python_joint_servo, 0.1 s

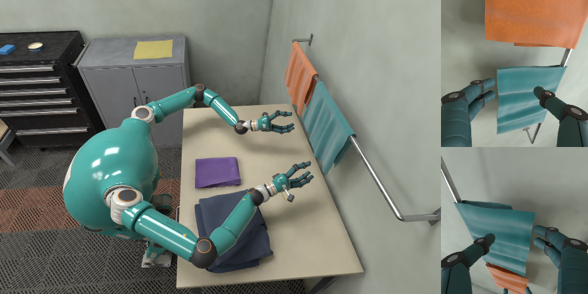R joints 106 63 -76 91 -38 -43 -61, 792 -141 1015, 92 27 30, 31 1 -95, 64, tips 0 -41 145, 12 39 147, -12 40 147. L joints 115 63 -87 91 -33 -51 -58, 794 142 1026, 93 -21 31, -31 1 95, 63, tips 0 41 145, 12 -40 147, -12 -40 147. Torso joints 303. Base. Camera 406 -705 1802, 5 67 -74, 100 -8 0
right.servo_j([1.857, 1.104, -1.323, 1.580, -0.655, -0.757, -1.064])
right.gripper.move(0.064)
right.move_thumb(0.000, -0.041, 0.145)
right.move_index(0.012, 0.039, 0.147)
right.move_middle(-0.012, 0.040, 0.147)
left.servo_j([2.007, 1.098, -1.518, 1.585, -0.570, -0.884, -1.018])
left.gripper.move(0.063)
left.move_thumb(0.000, 0.041, 0.145)
left.move_index(0.012, -0.040, 0.147)
left.move_middle(-0.012, -0.040, 0.147)
torso.move(0.303)
base.move(0.000, 0.000, 0.000)

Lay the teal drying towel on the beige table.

right.servo_j([1.835, 1.043, -1.304, 1.464, -0.769, -0.726, -0.989])
right.move_index(0.012, 0.040, 0.147)
left.servo_j([1.979, 1.033, -1.500, 1.462, -0.671, -0.862, -0.946])
